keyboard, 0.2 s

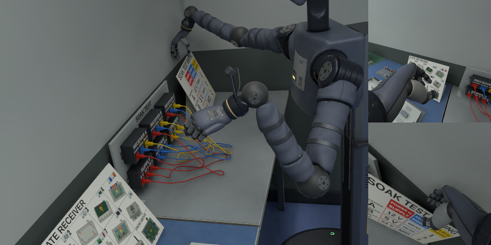R -102 636 2144, 15 99 -3, -97 16 17, 42, tips 15 18 124, 21 76 125, 4 74 125, -12 77 122, -28 79 109. L -57 567 1122, -45 75 49, 85 21 48, 10, tips 15 -29 125, 15 -65 125, 6 -43 74, -10 -40 66, -21 -39 59. Base. Camera 953, -6 43 90, 99 15 0

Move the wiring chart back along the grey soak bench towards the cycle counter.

R> f9 s1 x9 thumb 0 3 0 index 0 -2 0 middle 1 -5 0 ring 0 -4 0 little 0 -2 0
